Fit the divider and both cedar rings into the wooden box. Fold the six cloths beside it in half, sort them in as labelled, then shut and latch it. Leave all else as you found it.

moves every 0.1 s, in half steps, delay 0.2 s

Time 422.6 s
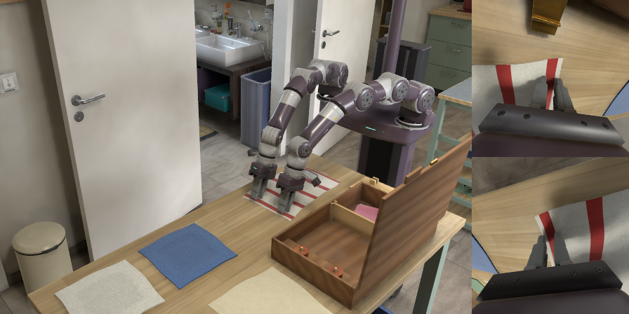C528 R518737609477595478568532566018e564647673 L541736588477595478432468434017e606645632

hold
hold
R507480510500500500505 L505480509500500500506
R513462516499500498510 L507464514500500500510
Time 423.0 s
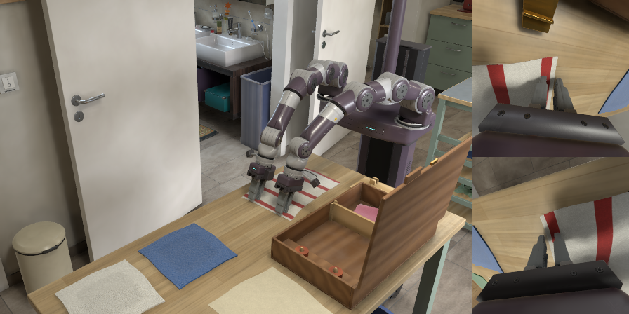C528 R517737608475594477567534565018e564647673 L540736587475594476433465435017e606645632

R517450520 L509454518
R519452524502500499513 L513458520501500497513
R532466540508500494500 L526470538507500492500
R547480557513500487513 L542482557513500487513
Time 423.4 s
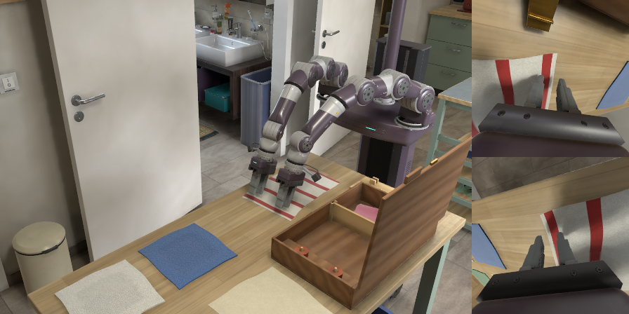C528 R519729611475594476568534565040e566636675 L541729590475594476433465435040e607637634

R554486567516498483500 L550484569516498483500
R556486570518498482513 L554484571518498482513
R556486570518498482500 L554486571518498482500
R555486569518498482513 L554486571518498482513
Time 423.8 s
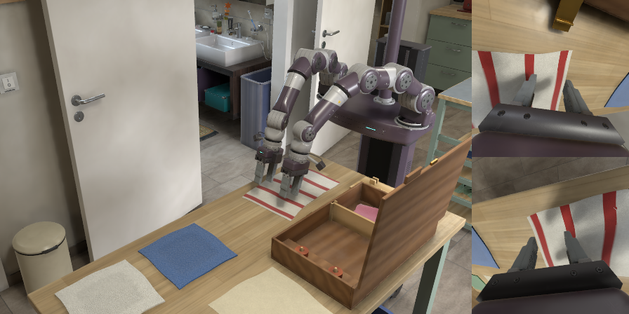C528 R530725624486598486570520569067e568625679 L551724603486598486430480431066e610628639

R555486569518498482500 L554486571518498482500
R553488565518498482500 L550486567518498482500
R535492543512498487500 L532490542
L513496516506500495500
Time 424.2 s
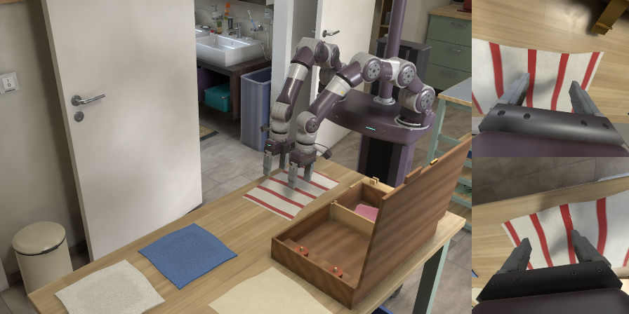C528 R540722636496600496570506571080e571618684 L561722616496600496430495429079e612621643

L504500503
hold
hold
R504496503
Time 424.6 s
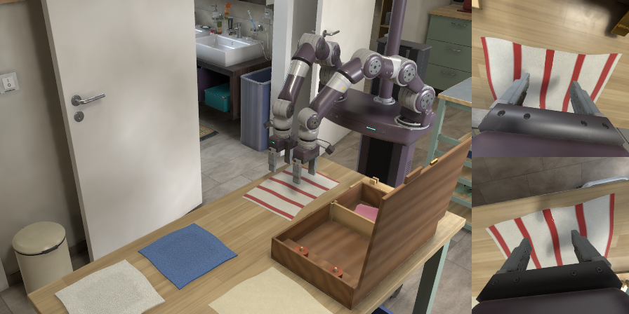C528 R542722640500600500570500571080e571617684 L563721620500600500430500429079e612620643

hold
L504498503
hold
hold
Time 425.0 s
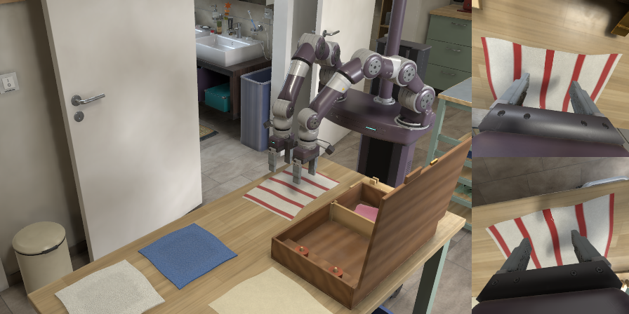C528 R543721640500600500570500571080e571617684 L563721620500600500430500429079e612620643

hold
R500524500 L502524499
R501550497 L501548497
R500564496 L498562496
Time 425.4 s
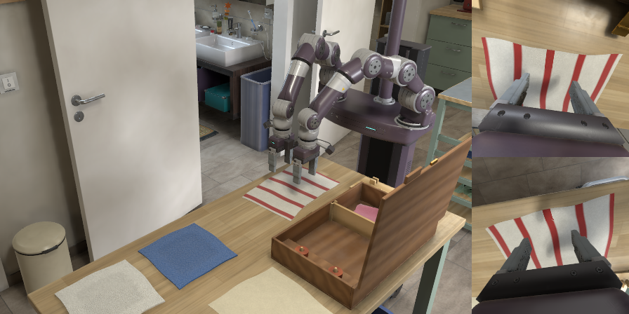C528 R543723640500600500570500571080e570618684 L564723620500600500430500429079e612621643

R500558496 L498558496
R500534500 L502536499
hold
hold
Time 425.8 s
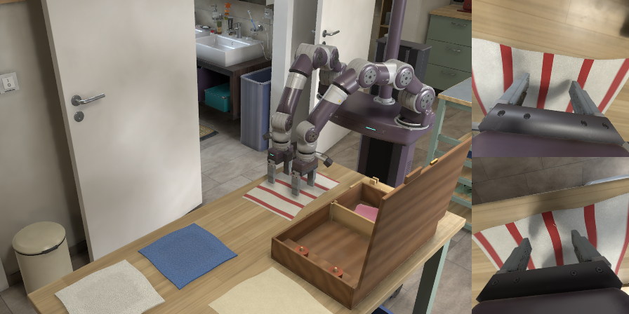C528 R542735639501600500570500571080e568626680 L563735619501600500430501429079e608629641

hold
R503500501
R500504500 L500502500
R500506500 L500506500
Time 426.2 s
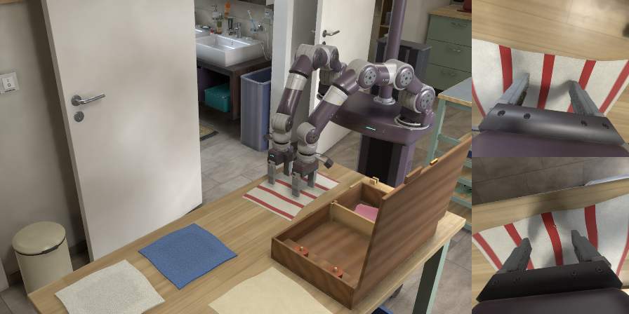C528 R542735639500600500570500571080e568626680 L563734619500600500430500429079e609629641

R501506502 L501506502
R503504501 L503506501
R503504501 L503506501
R503506501 L503506501
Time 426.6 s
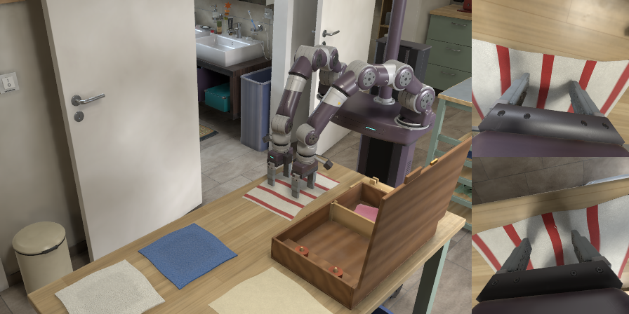C528 R542736639500600500570500571080e568627680 L563736619500600500430500429079e608630641

R501508502 L501506502
R501506502 L501506502
R501506502 L501506502
R501498502 L501498502
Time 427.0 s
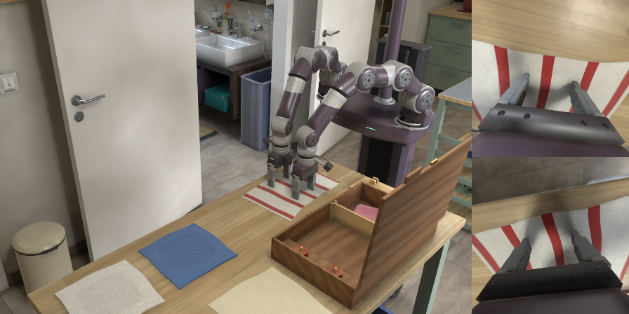C528 R542738639500600500570500571080e568628679 L563737619501600500430501429079e608631641

hold
hold
R503498501
hold
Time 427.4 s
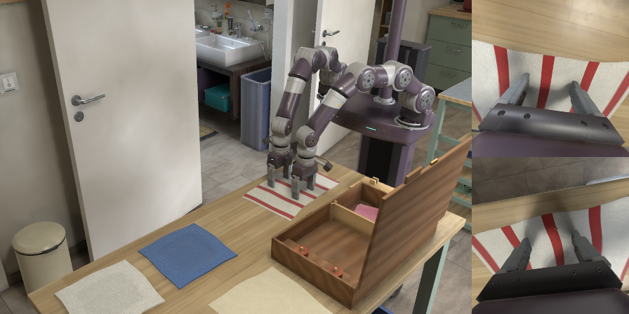C528 R542738639500600500570500571080e567628679 L563737619501600500430501429079e608631641

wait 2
R501500502 L503500501
R501502502 L503502501
R501504502 L503504501
R503504501
R503506501
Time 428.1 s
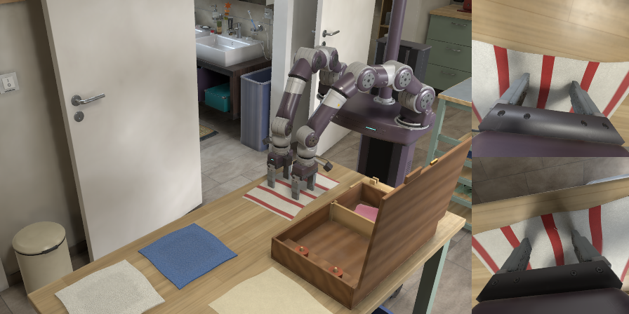C528 R542738639500600500570500571080e567629679 L563737619501600500430501429079e608631641

hold
hold
R501504502498500501490 L503506501498500501490
L503506501498500501490
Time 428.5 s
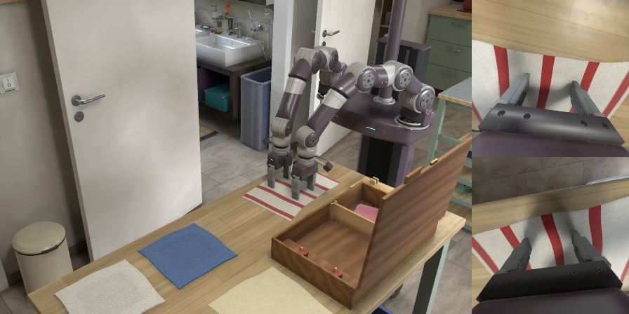C528 R542738639500600500570500571080e567629679 L563737619501600500430501429079e608632640

L500504500
hold
R502504499500500500491 L500504500501500502492
hold
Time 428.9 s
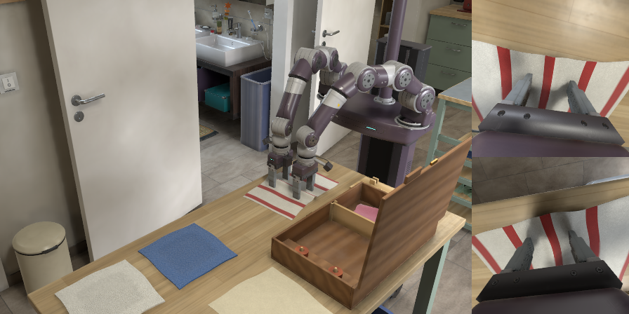C528 R542738639500600500570500571061e567629679 L563737619501600500430501429069e607632641

hold
L502504499498500501500
R500502500498500501491 L502504499498500501490
hold
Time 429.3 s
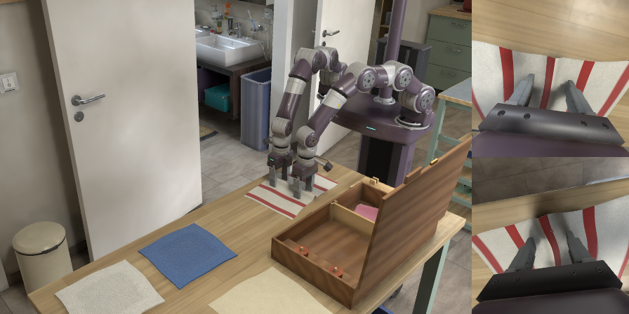C528 R542738639500600500570499571061e567629679 L563737619501600500430501429062e608632640

R501504502500500500490 L501504502501500502491
R501504502500500500490
R502504499498500501492 L500506500498500501491
hold
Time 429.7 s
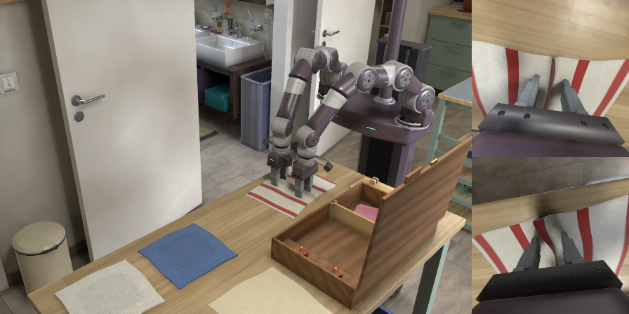C528 R542738639500600501570500571042e567629679 L563737619500600501430501429043e608632640

L501504502
hold
R501504502500500500490 L501504502501500502491
R501504502500500500490
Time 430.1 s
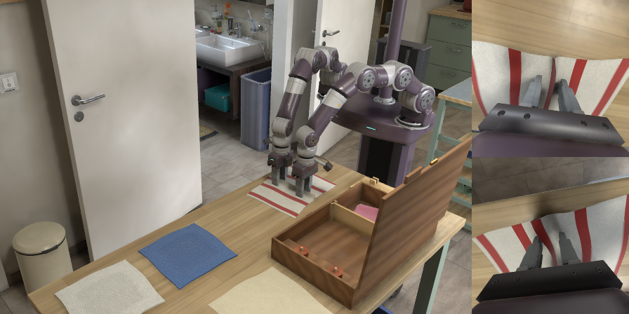C528 R542738639500600500570500571035e567629679 L563737619500600500430500429034e608632641

R501502502500500500492 L500504500500500500490
L500506500500500500490
R500504500 L500504500
hold
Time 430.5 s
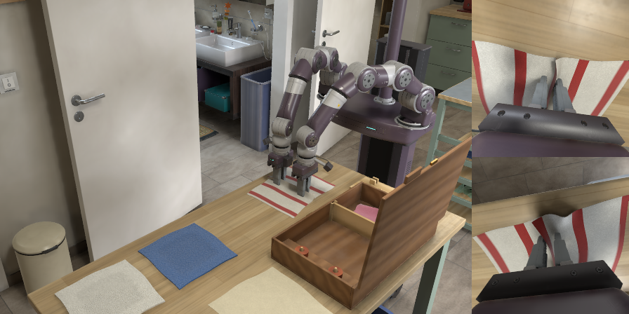C528 R542738639500600500570500571018e568629679 L563737619501600500430501429016e607632641

R500504500498500501491 L503504501498500501493
hold
hold
L501506502
R501504502499500498495 L501506502500500500495
